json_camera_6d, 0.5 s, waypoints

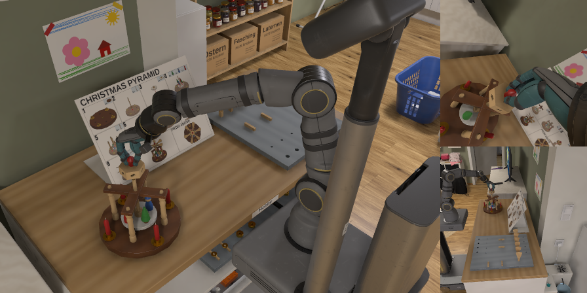R -222 36 1100, -3 78 63, -89 -30 33, 7, tips 12 29 104, 20 49 106, 5 49 105. Base. Camera 971, 1 -78 -63
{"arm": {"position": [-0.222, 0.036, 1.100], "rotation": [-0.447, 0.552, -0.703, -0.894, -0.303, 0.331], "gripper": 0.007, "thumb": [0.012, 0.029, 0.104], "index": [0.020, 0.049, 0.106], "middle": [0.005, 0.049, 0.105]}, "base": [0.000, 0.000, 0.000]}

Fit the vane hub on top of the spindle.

{"arm": {"position": [-0.223, 0.047, 1.109], "rotation": [-0.448, 0.559, -0.698, -0.894, -0.306, 0.329], "gripper": 0.000, "thumb": [0.015, 0.045, 0.098], "index": [0.018, 0.038, 0.101], "middle": [0.005, 0.043, 0.102]}, "base": [0.000, 0.000, 0.000]}
